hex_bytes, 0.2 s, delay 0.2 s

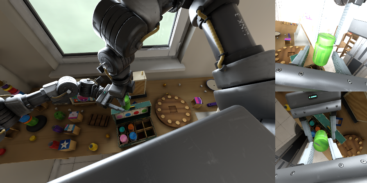R -57 372 228, -1 100 -1, 30 1 96, 38. L -59 419 230, 93 13 -35, -35 0 -94, 63. Base. Head -20 54. Camera 727, 0 81 58, 100 0 0

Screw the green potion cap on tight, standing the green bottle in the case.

800800800800800800FFF8308046D88008008006D5800800800800800
